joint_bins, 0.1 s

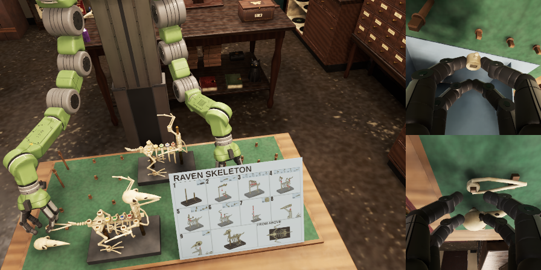R joints 14 11 41 41 161 86 50, 657 -319 59, 37 1 -93, 0 100 1, 26, tips 19 -21 147, 18 21 146, -18 22 146, -18 -21 147. L joints 18 -1 33 77 151 98 57, 593 361 103, 45 13 -88, -26 96 0, 14, tips 18 15 146, 18 -15 146, -18 -6 146, -18 4 146. Torso joints 840. Base. Camera 1261 201 979, -73 6 -69, 13 99 -4

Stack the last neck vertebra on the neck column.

128 128 128 128 128 128 128 53 128 128 128 128 128 128 128 128 128 128 128 128 124 127 137 131 119 144 124 0 128 128 128 128 128 128 128 128 128 128 128 128 128 128 128 128
